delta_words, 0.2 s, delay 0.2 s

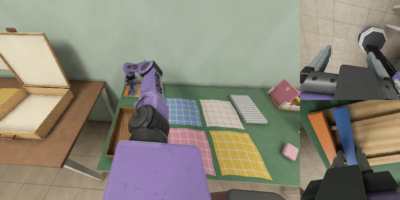R -152 658 721, 0 100 0, 100 0 -6, 35. L -253 336 -534, 0 100 0, 7 0 100, 94. Base. Head -86 48. Camera 688, 0 74 67, 100 0 0

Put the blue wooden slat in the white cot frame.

R left 1 near 1 close 5 L right 0 B500500500
